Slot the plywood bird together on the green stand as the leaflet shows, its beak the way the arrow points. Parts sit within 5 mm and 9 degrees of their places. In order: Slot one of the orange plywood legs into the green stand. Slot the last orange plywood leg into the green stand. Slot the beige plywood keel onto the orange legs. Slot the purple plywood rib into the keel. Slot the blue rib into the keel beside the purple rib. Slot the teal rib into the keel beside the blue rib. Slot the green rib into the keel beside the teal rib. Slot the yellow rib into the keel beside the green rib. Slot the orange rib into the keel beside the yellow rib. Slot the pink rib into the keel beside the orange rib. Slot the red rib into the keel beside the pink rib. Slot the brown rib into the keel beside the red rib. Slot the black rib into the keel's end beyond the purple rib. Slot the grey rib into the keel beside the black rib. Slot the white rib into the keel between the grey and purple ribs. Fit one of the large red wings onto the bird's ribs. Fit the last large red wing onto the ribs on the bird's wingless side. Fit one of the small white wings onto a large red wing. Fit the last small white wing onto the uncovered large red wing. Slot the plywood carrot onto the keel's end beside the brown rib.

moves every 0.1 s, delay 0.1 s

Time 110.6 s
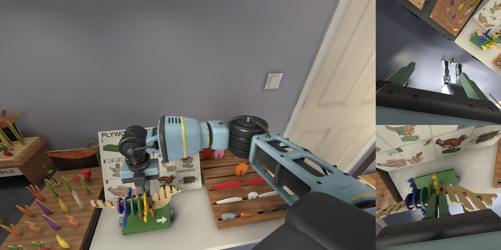C532 R462620328501600495599499516005e538560332 L399537252500600500588500548110e387493176 E472532

R500507500
R500503500
R500502500
hold
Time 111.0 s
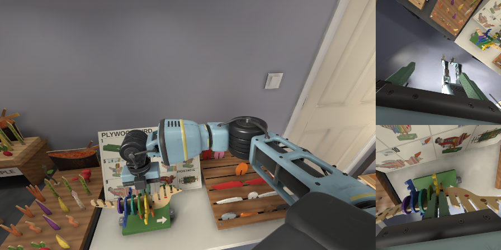C532 R462623328501600495599499515005e538561332 L399537252500600500588500548110e387493176 E472532

hold
hold
R500500500500500500510
R500500500500500500505
hold
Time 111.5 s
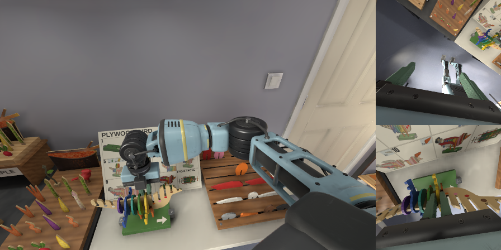C532 R462623328501600495599499515015e538561332 L399537252500600500588500548110e387493176 E472532

hold
R500494500
R500485500
R500478501
